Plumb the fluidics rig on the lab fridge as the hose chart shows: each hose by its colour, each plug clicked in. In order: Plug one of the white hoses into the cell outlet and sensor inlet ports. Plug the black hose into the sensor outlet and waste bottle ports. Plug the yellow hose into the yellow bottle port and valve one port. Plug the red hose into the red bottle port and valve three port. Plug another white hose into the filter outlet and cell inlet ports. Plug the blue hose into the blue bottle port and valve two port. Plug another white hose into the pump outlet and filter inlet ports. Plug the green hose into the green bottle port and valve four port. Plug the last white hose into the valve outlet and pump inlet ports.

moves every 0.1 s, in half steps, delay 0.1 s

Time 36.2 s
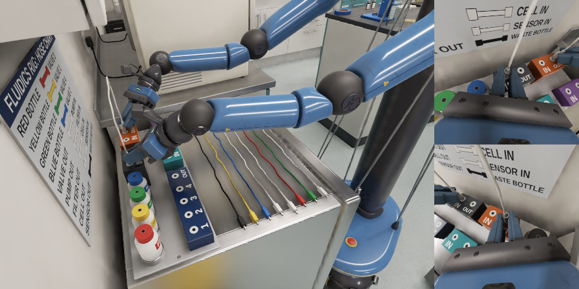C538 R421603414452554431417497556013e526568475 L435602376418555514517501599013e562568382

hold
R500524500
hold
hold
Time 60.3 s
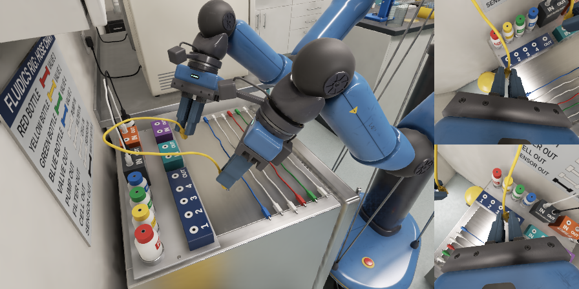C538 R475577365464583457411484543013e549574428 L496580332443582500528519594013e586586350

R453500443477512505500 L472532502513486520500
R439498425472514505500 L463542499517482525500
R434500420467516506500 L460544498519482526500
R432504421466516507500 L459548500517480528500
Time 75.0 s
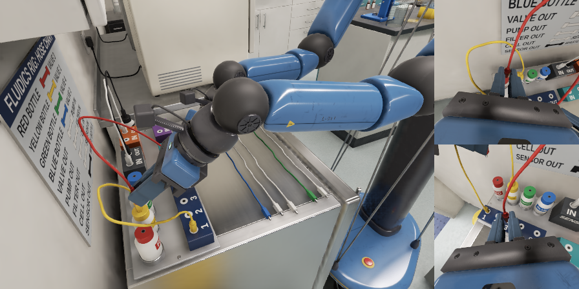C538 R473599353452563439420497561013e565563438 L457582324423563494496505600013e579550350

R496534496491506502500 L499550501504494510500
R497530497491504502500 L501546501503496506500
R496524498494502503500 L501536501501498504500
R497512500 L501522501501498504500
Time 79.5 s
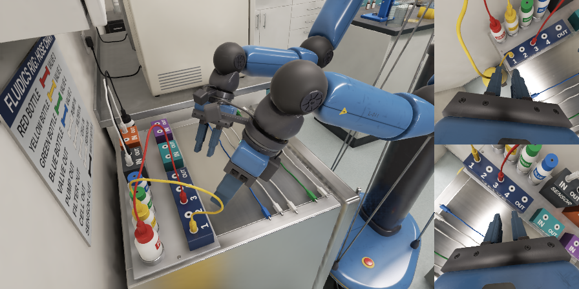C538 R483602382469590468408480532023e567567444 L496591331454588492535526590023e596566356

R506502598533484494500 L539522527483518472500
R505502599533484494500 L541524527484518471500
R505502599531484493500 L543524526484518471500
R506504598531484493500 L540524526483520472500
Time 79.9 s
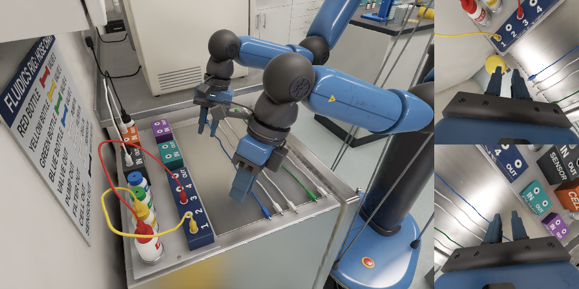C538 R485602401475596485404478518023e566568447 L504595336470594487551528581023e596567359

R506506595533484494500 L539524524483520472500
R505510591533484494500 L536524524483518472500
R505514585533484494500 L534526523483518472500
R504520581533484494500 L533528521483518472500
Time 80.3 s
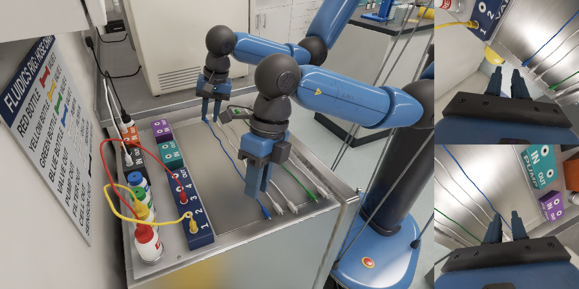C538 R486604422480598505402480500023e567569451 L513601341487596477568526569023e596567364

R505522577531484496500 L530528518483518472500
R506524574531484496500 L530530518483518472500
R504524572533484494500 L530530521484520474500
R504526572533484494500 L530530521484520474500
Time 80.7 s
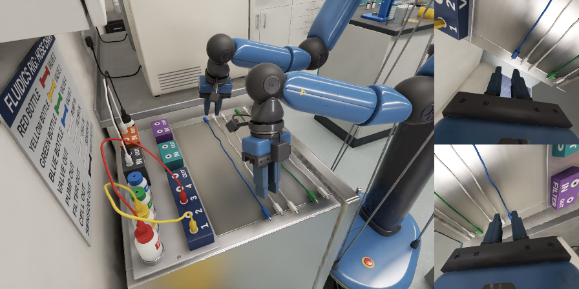C538 R487609439482595526402486484023e569571454 L520608346503593465582518555023e596568369

R504526570531486496500 L529530517483518472500
R503524562528486495500 L526530517484516474500
R504524551526486495500 L521528514487516477500
R503524530521490497500 L512526508488514481500
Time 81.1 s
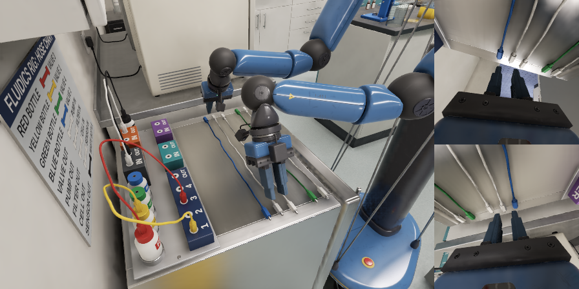C538 R488616455481586547405496469023e572574457 L526615350517585451592505539023e596568374

R501522510517492498500 L504524504491510487500
R501514501510494499500 L500514500496504493500
L500506500
R500500500501500501500 L500500500500500500500
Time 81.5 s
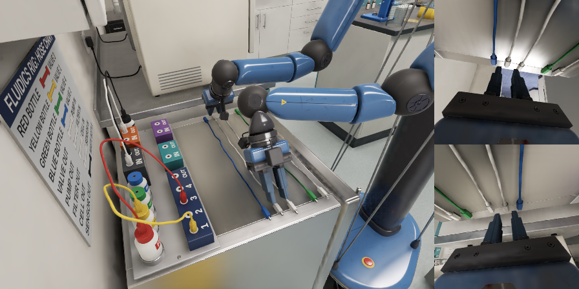C538 R488619456480582553406500465023e573574457 L527619350520582446594500535023e595566375

R500500500
hold
hold
L501500499
R501500499
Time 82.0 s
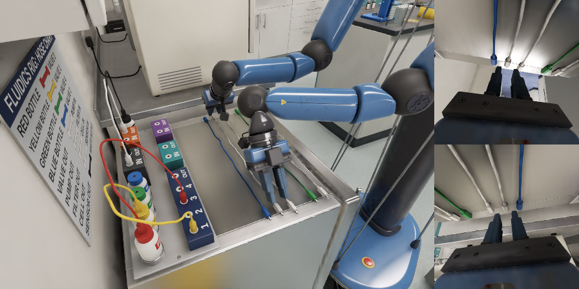C538 R488619456480582554406500465023e573574456 L527619350520582446594500535023e594566375

R502500496 L503500497 B500498500
R503498494 L503500494 B500497500
R503498494 L505500493 B500496500
R503500492 L503498492 B500495500
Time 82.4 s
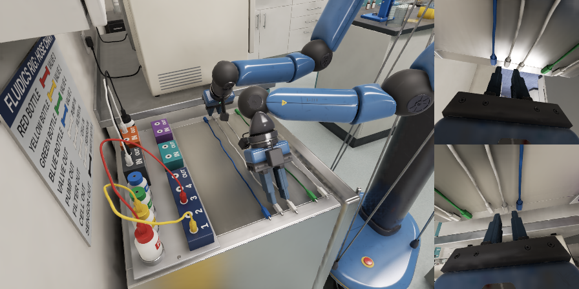C538 R488619456480582554406500465023e573574457 L527619350520582446594500535023e595567376

R505500487 L503498489 B500493500
R506500486 L505500485 B500492500
R506500486 L506500483 B500492500
R506500483 L506498483 B500491500
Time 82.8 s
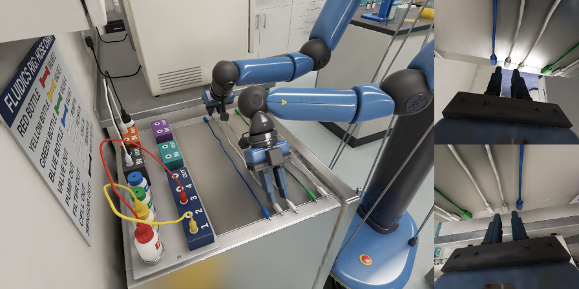C538 R488619456480582554406499465023e572574459 L527619350520582446594500535023e595568378

R508498479 L508498482 B500489500
R508498479 L509500481 B500488500
R508500479 L509500478 B500488500
R509500478 L508500476 B500487500
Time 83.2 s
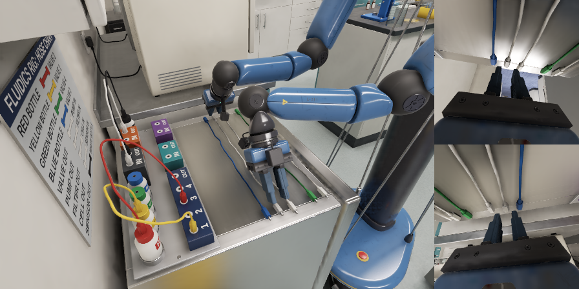C538 R488619456480582554406500465023e570573462 L527619350520582446594500535023e595569381

R509500475 L509500475 B500486499
R510500472 L511500474 B501486499
R511498474 L511498474 B501486500
R511500474 L510500472 B500485500
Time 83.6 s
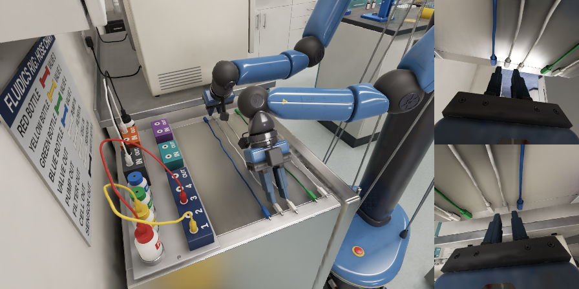C538 R488619456480582554406499465023e569573465 L527619351520582446594500535023e595570383

R511500471 L511500471 B500484500
R511498471 L512498472 B500483500
R511500471 L512498472 B500483500
R512500472 L512500469 B500484500
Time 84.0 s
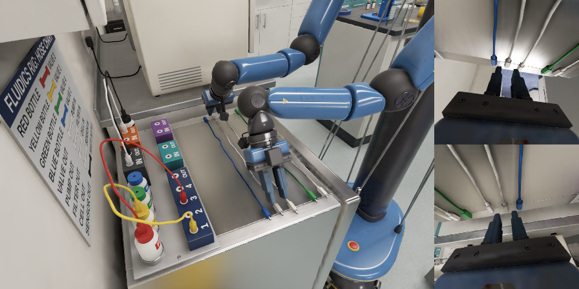C538 R488619457480582554406499465023e566572470 L527619351520582447594500535023e594572389

R512500469 L511500468 B500484500
R511500468 L511500468 B500484500
R512498469 L511498471 B500483500
R511498471 L511498471 B500484500
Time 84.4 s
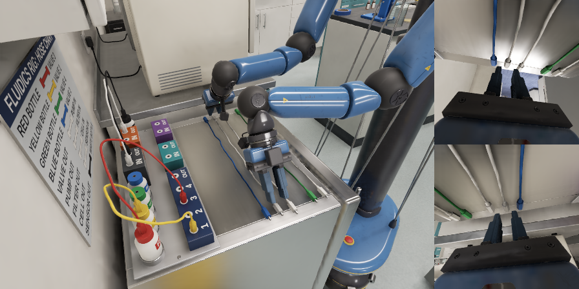C538 R488619456480582554406499465023e563571474 L527619351520582447594500535023e594572394

R511500474 L512498472 B500484499
R512500472 L512500472 B500484499
R511500471 L511500474 B500485500
R510500472 L510500472 B500486500
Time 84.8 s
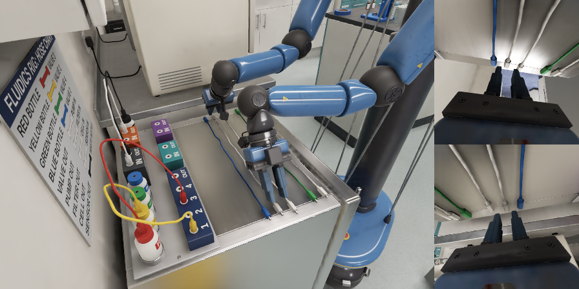C538 R488619457480582554406499465023e561570477 L526619351520582446594500535023e593573397

R509500475 L510500472 B501486500
R509498475 L509498475 B501486500
R509498478 L508498479 B500487500
R508500479 L508500482 B500488500
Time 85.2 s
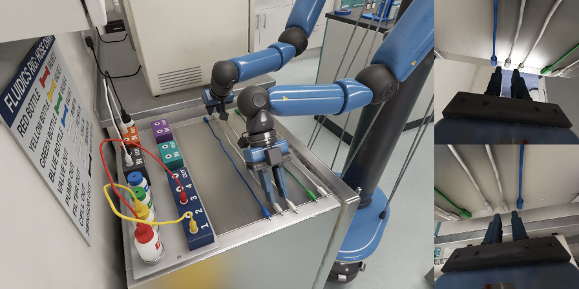C538 R487619457480582554406500465023e559569479 L526619351520582446594500535023e592573401

R509500481 L509500481 B500489500
R508498482 L509500481 B500491500
R506498483 L506500483 B500492500
R505500485 L505500485 B500492500
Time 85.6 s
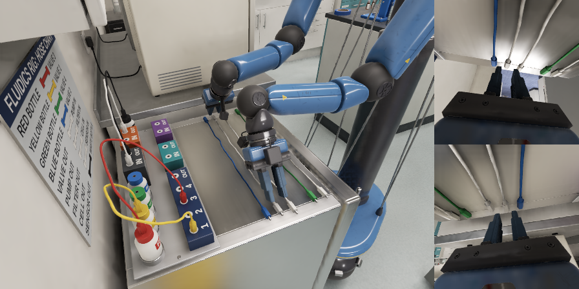C538 R487619457480582554406499465023e557567482 L526619351520582446594500535023e591574405

R505500487 L505500487 B500493500
R505500490 L505498490 B500494500
R503500492 L504498493 B500495500
R503498494 L503500494 B500496500
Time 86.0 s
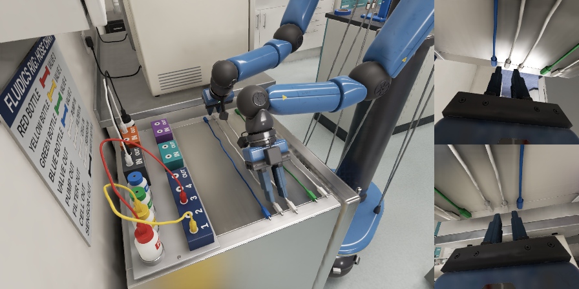C538 R487619457480582554406499465023e556567483 L526619351520582446594500535023e591574406

R502498496 L502500496
hold
R501500499
L501500499
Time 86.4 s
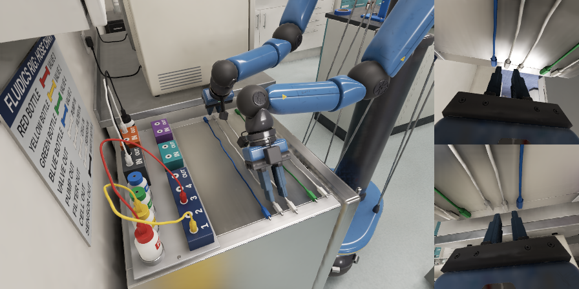C538 R487619457480582554406499465023e555566483 L526619352520582446594500535023e591574407

hold
hold
R500508497 L501508499
R500516494 L504518496
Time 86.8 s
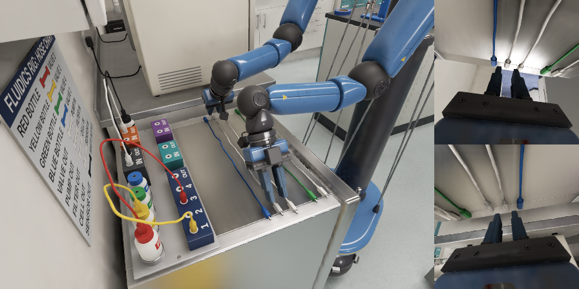C538 R487619457480582554406499465023e555566483 L526619351520582446594500535023e591574407

R500520494 L506522495
R502522496 L503522494
R501520499 L500520497
R501516499 L500516500
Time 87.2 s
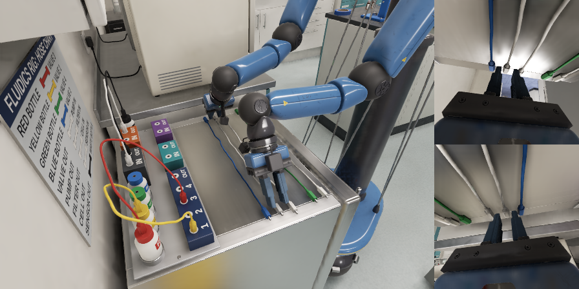C538 R488623456480582554406500465023e555566482 L527624350520582446594500535023e591574407

R500508500
L501502501
hold
R500502500500500500477 L500502500500500500477
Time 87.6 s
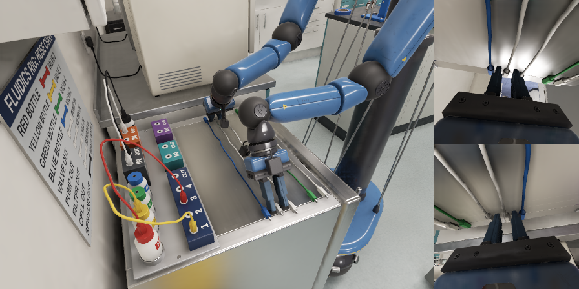C538 R488625456480582554406500465023e554565482 L527626350520582446594500535023e591574407

hold
hold
hold
R499502501500500500500
hold
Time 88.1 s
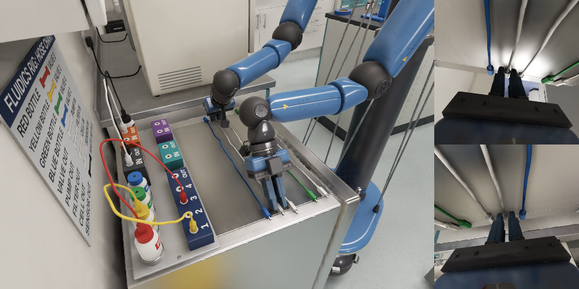C538 R488625456480582554406500465013e554565481 L527626350520582446594500535014e591574407

hold
hold
R499486499490504501500 L499486501505496509500
R499472496480510502500 L496472504512490516500
R495460494474514505500 L485460514516486520500
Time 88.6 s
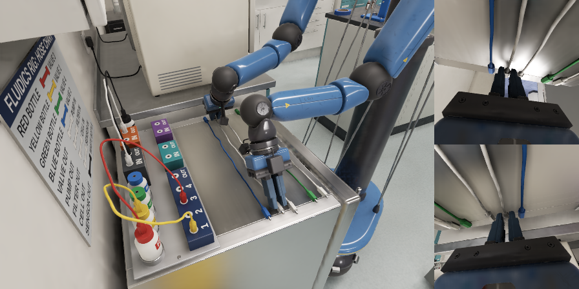C538 R488622456481586548405496469013e555567484 L527623351517585451592504538013e592575406

R487454495472516505500 L474452522519482523500
R477450496469516505500 L461446528520482525500
R468452497469516505500 L448446535519484526500
R461452496470516506500 L439448540519482526500
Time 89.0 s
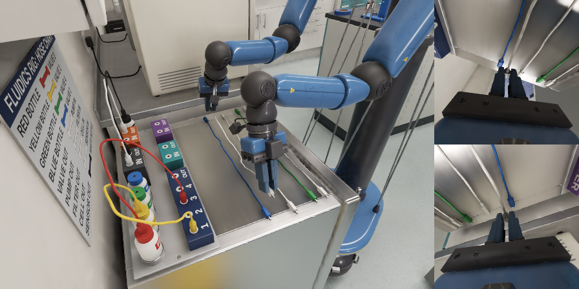C538 R484613455482593531403488481013e555568488 L520613356507593463586513550013e590573405

R458450496469516507500 L433448543522482526500
R459450497467516506500 L432446541522484526500
R459452497469516505500 L433446543519484526500
R459452497469516505500 L433448546519482526500
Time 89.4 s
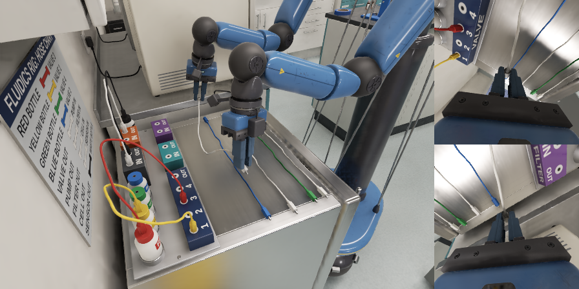C538 R475602454481598510402481497013e550567491 L505601365491597478575521563013e583569403

R459454497467516506500 L432450550522482526500
R459458497467516506500 L432452553522484526500
R459460497467516506500 L430456557519484526500
R459464497467516506500 L428462561519482526500
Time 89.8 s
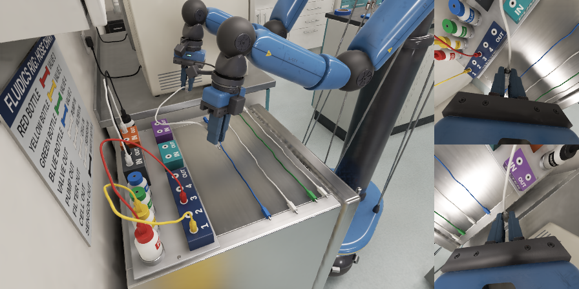C538 R465592453477597488403478515013e545566495 L489590377474596491560524576013e576565403

R459466497469516507500 L427464565520482528500
R462466497470516506500 L427464565520484528500
R463470496469516505500 L425464564520484528500
R462480494467516506500 L420470558519482526500
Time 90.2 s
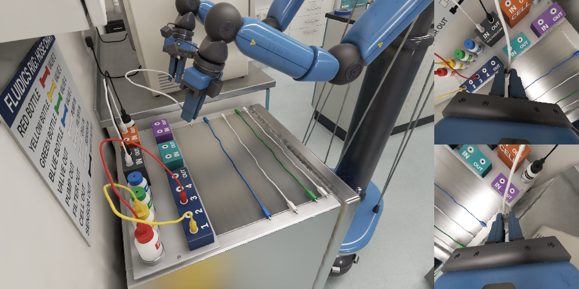C538 R456585452470590469407480532013e542565498 L473582391456590500545522587013e571562406

R462492489467516506500 L412476549519482526500
R465510480470516506500 L405482536519484526500
R470526476470516506500 L400488525519484526500
R473538471472514505500 L396494515517484525500
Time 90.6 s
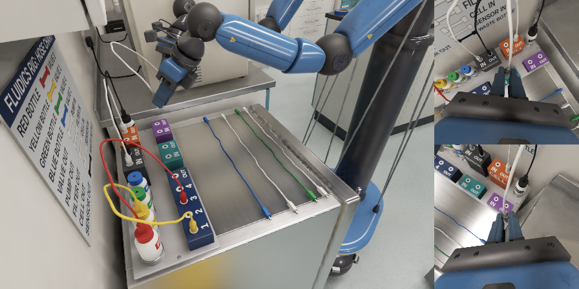C538 R447586448460578451414487549013e542566503 L450577402437578506527514595013e562554409

R473544468473514506500 L398500510515486525500
R476552468473514506500 L405510506515486525500
R480558472476512506500 L419522504515486522500
R485554478480510505500 L448534502512488519500
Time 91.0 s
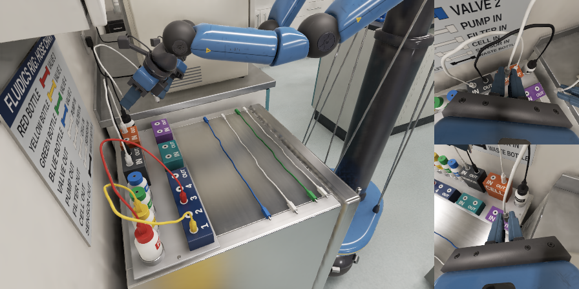C538 R442596442453567442419494558013e544567503 L431579404426567508516506599013e555545409

R489546483484508504500 L477540502508490514500
R495540488489506502500 L496540498505494512500
R497530494491504503500 L502534496504496507500
R499518496 L503522497
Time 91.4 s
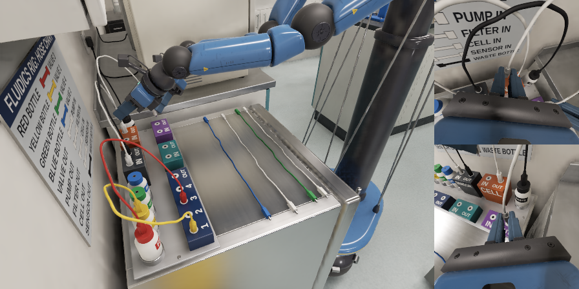C538 R439605439448559437423500563013e545568503 L425587404419558507509501600013e551539410

L501508499
R501502499500500500500 L500502500500500500500
hold
hold
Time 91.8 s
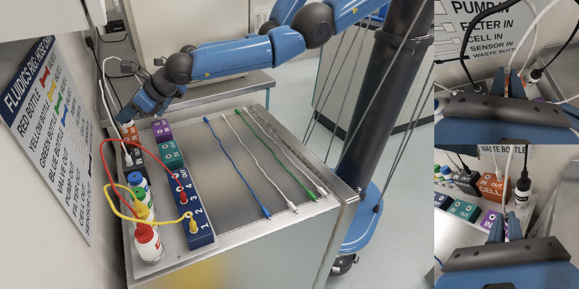C538 R439607439448557437423500564013e545568503 L425589404419558507508500600013e551539409

hold
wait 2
R500498500
L500498500
Re501512501 Le504518502
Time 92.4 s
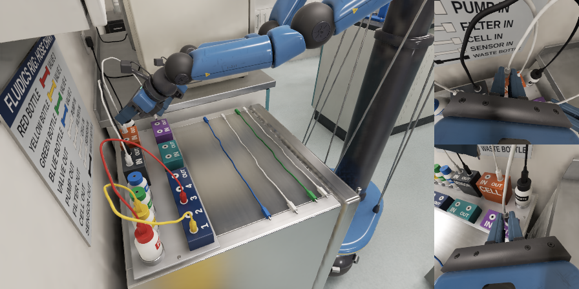C538 R439607439448558437423500564013e545568503 L425589404419558507509500600013e551539409

R501498501e501520501 Le507530502
R501498501e501526501 Le507536502
Re500528500 L500496500e507538502
R500498500e500532500 Le506542500
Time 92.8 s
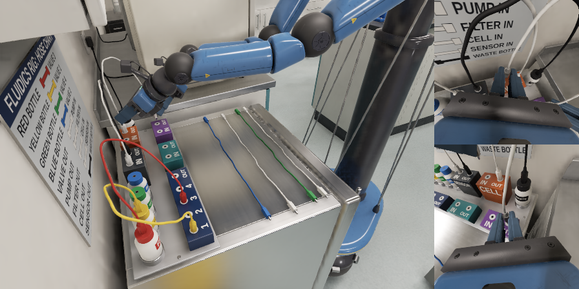C538 R439607439448558437423500564013e545574503 L425589404419558507508500600013e552546410

Re499534499 Le504542502
Re499536499 Le503542500
Re497536500 Le500540500
Re496536498 Le500540500
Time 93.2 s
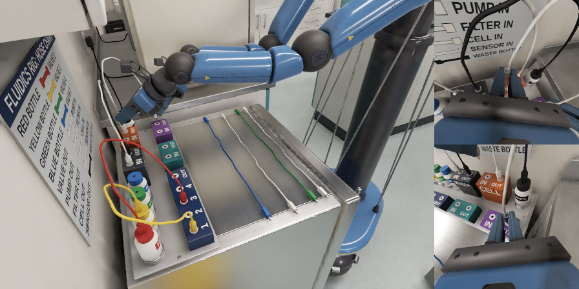C538 R439607439448557437423500564013e545582503 L425589404419558507508500600013e553556410

Re496534498 L500498500e500538500
Re496530498 Le500532500
Re496526498 Le499528501
R500500500e496522498 Le499522501
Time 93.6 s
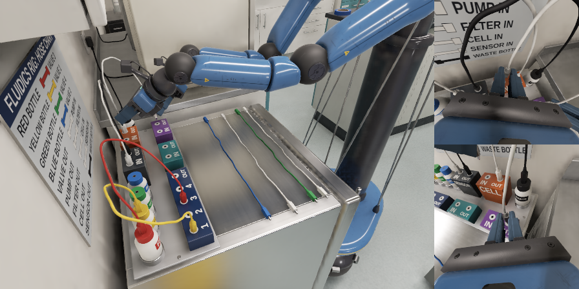C538 R439607439448558437423500564013e544588503 L425589404419558507508500600013e552561410

Re497516500 L500500500e500518500
Le501510501
hold
hold
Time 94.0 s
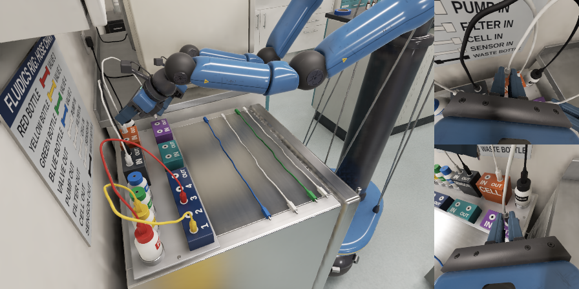C538 R439607439448558437423500564013e543592502 L425589404419558507508500600013e552565409

R501502499 L500518500
R501504499500500503500 L499536499499500501500
R500508500 L499544499
R499512499 L497542500
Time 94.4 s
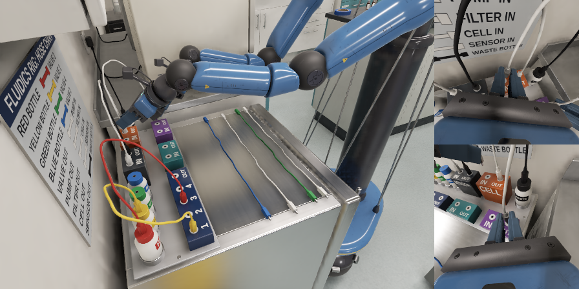C538 R439608439447557437423499564013e543592503 L425594404418557507509501600013e552566409

R500516500500498500500 L500534500
R500518500 L500524500
R500518500 L500520500
R503518500 L501516501
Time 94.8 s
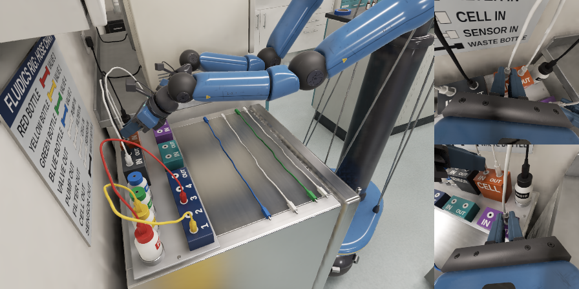C538 R439611438448557436422499563013e544592503 L425602403418557506508501600013e552565409

R501522501 L501520501
R500526500 L501526501
R500528500 L500528500
R500532500 L500532500
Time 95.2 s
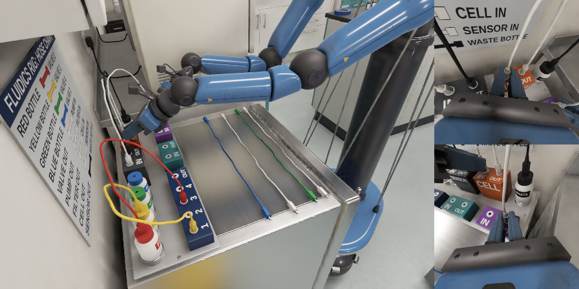C538 R439613438446555436423498563013e544592503 L425603403417555506508501600013e552565409

hold
R500526500
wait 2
R500514500 L500512500
R500504500504500496514 L500502500500500494515
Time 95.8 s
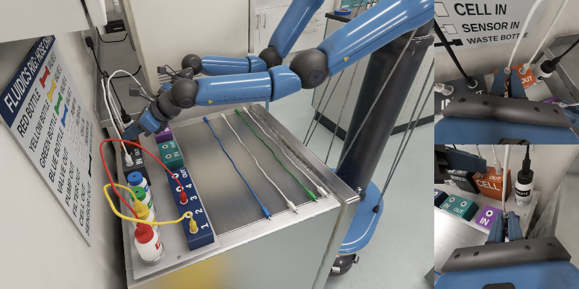C538 R439613438446555436423498563013e545593503 L425604403417555506508501600013e552565409

R500502500503500497510 L501500501500500497510
hold
hold
R500500500501500499500
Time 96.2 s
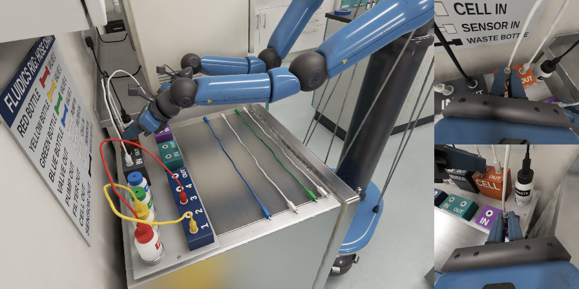C538 R439613438447556436423499563013e545593503 L425604403417556506508501600013e553566410

R499498501
R503496503 L501496499499502499500
R512480513506498500500 L517478498496504496500
R520462525513494499500 L535462497493506490500
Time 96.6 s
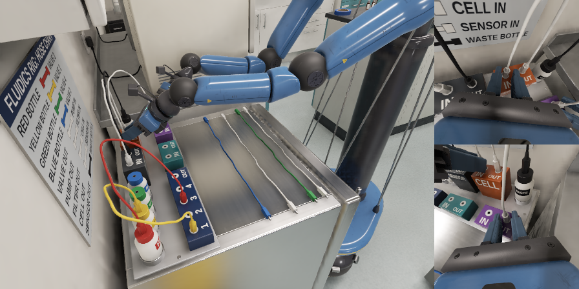C538 R440613439448557437422498563023e545593503 L425603403418557507509502600023e554568409

R526460531517492498500 L552460498491508487500
R527466529520490498500 L565462497486510485500
R526474528526488498500 L584468493482514478500
R524482529530486497500 L598474491480516475500
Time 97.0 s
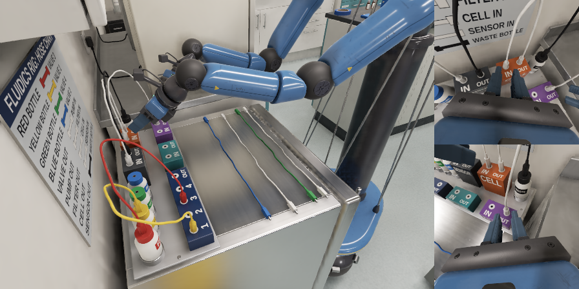C538 R444605445451564441419492558023e545593504 L436595403424564507515508599023e558574409

R525488526533484497500 L604482485478518474500
R526492522534482498500 L601492480478518474500
R528496515533482497500 L592500469480518472500
R531498510533484497500 L584510458478518471500
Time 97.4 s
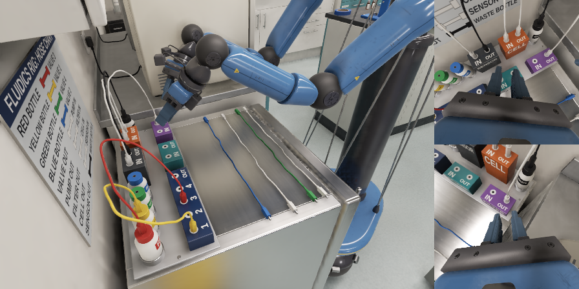C538 R451602451459579455412479543023e542591502 L461591399440580503532520593023e566582408

R532498505534484498500 L575516449477518472500
R534500501534484498500 L571522442477518472500
R534502501533484497500 L569524439478518471500
R535502503534484496500 L567524437478518471500
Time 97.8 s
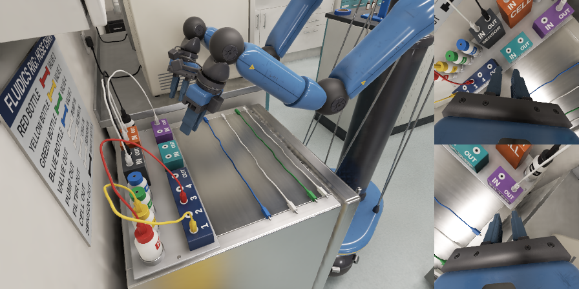C538 R457602452464588470408472527023e542589498 L475594389455589497547527584023e568583405

R534500501533484497500 L566524439477518472500
R534502501533484497500 L566524439477518472500
R534506501534484498500 L566524442478518474500
R531510501534484498500 L562526443477518475500
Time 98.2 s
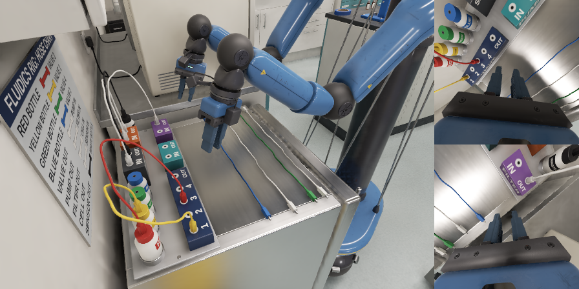C538 R465603453469595489405470508023e543588493 L490599375473595486564528572023e571585402

R531516501534484498500 L557528447475518476500
R528520501534484498500 L554528450475516476500
R527524502533484500500 L551528452477516472500
R524524502530484500500 L548528455478516471500
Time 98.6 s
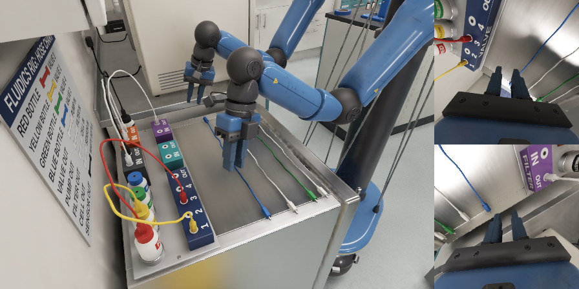C538 R472607453470595513405472486023e548589487 L504606362490595470579526555023e577589402

R524524502530484500500 L548530458480516472500
R525526501531484501500 L548530458480516472500
R525526501531486498500 L544528459478516474500
R521526499530486497500 L538530465480516475500
